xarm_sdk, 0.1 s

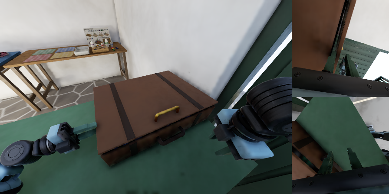R 344 -228 962, 11 0 -99, -99 1 -11, 38. L 415 199 943, 42 -91 0, 7 3 100, 25. Base. Head 0 41. Camera 210 0 1285, 75 0 -66, 0 -100 0
right.set_servo_cartesian([344.4, -228.4, 962.4, -173.5, -0.2, -90.3])
right.set_gripper_position(297)
left.set_servo_cartesian([415.2, 198.9, 942.8, 90.1, 4.5, 24.9])
left.set_gripper_position(195)
base.move(0.0, 0.0, 0.0)
head.move(0.0, 41.3)

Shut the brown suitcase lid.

right.set_servo_cartesian([344.1, -228.2, 962.5, -173.5, -0.2, -90.3])
left.set_servo_cartesian([412.6, 203.5, 942.3, 90.0, 4.6, 24.9])
left.set_gripper_position(190)
base.move(0.0, 0.1, 0.0)
head.move(0.0, 41.2)
